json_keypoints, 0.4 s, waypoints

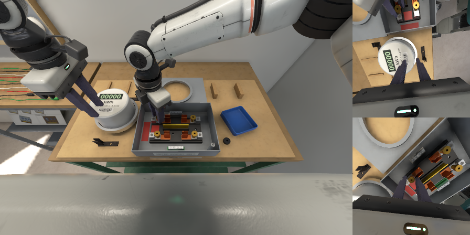R 397 72 78, 0 0 -100, -77 -64 0, 32. L 374 264 164, 1 0 -100, -100 1 -1, 34. Base. Head 0 57. Camera 140 0 473, 54 0 -84, 0 -100 0
{"right": {"points": [396.5, 72.1, 198.1, 416.7, 88.7, 78.1, 377.0, 55.9, 78.0]}, "left": {"points": [373.1, 263.4, 284.1, 347.0, 264.0, 163.9, 400.6, 263.6, 164.2]}, "base": [0.0, 0.0, 0.000], "head": [-0.001, 1.002]}

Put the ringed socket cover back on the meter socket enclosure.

{"right": {"points": [400.4, 70.6, 218.4, 423.9, 89.2, 98.5, 378.0, 51.3, 98.4]}, "left": {"points": [373.5, 262.5, 283.8, 347.4, 263.1, 163.7, 401.0, 262.7, 164.0]}, "base": [0.0, 0.0, 0.001], "head": [-0.002, 1.000]}
